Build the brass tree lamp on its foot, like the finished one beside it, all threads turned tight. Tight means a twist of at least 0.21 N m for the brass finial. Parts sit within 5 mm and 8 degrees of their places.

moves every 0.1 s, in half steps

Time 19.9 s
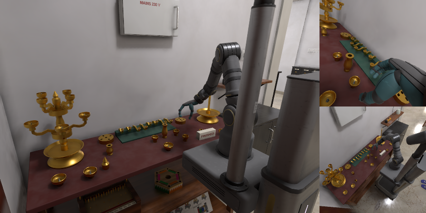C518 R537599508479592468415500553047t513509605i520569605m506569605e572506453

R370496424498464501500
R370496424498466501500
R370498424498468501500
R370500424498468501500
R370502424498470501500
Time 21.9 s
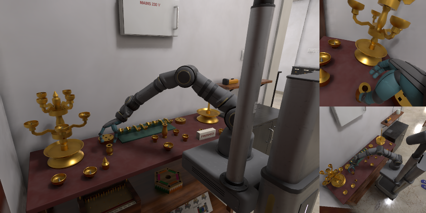C518 R440610453496591459400500509047t513509605i520569605m506569605e530529446

hold
R503500501500500500500
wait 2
R506512500e496502495
R510526499500502500500t500503500i500497500m500497500
R509534497t500506500i500495500m500495500
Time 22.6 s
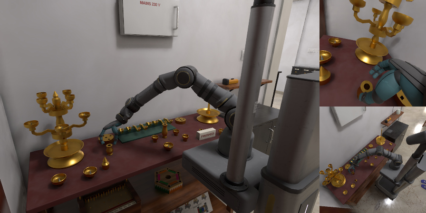C518 R440613452496591459400500510045t513510605i520568605m506568605e530529445

R506532500i500495500m500495500
R503520501t500501500i500498500m500499500
Rt500504500i500498500m500497500
Rt500501500i500498500m500498500
Rt500503500
Rt500508499i500495500m499495499
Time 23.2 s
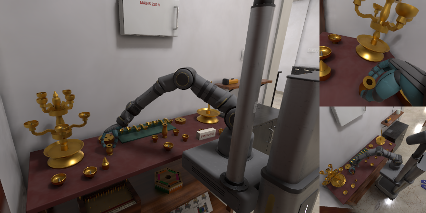C518 R441616452496591460401500510035t513515605i520563605m506563605e529531446

Rt500504500m500495500
Rt500504500i500495500m500495500
Rt500503500i500495500m500496500
Rt500504500i500495500m500495500
Rt500499500i500495500m500495500
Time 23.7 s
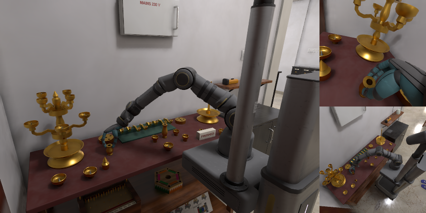C518 R441616452496591460401500510024t513521605i520557606m505556605e529531446

Rt500499500i500499500m500495500
Rt500506499i499497499m500498499
Rt501514497i499496498m500498498
R503498501
R501488502t501512497i500495499m500497498
